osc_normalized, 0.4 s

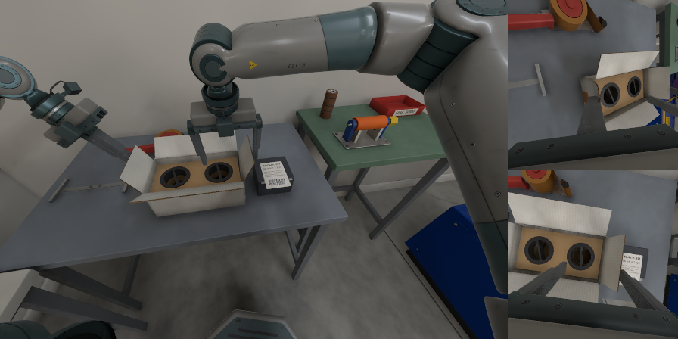R 512 119 175, 21 4 -98, 27 -96 2, 128. L 490 402 155, 13 -48 -87, 24 -84 50, 0. Base. Camera 135 11 503, 71 8 -70, 11 -99 0

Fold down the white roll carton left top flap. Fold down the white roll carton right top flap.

[-0.074, 0.265, -0.043, 0.000, 0.000, 0.000, -1.00, 0.069, -0.238, -0.081, 0.000, 0.000, 0.000, 0.99, 0.000, 0.000, 0.001]
